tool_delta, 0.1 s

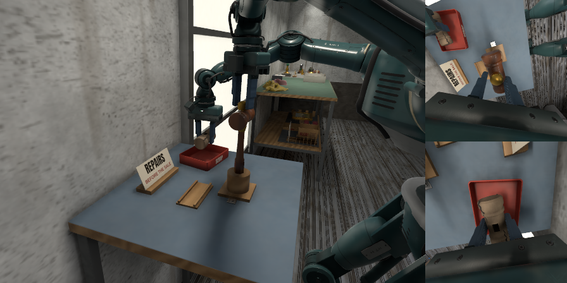R -18 309 848, 1 100 1, -94 1 35, 37. L 79 133 638, -1 100 0, 63 0 -78, 36. Base. Camera 390, 1 35 94, 100 -2 0

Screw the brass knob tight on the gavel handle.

R500500500500500500463 L500500500500500475481
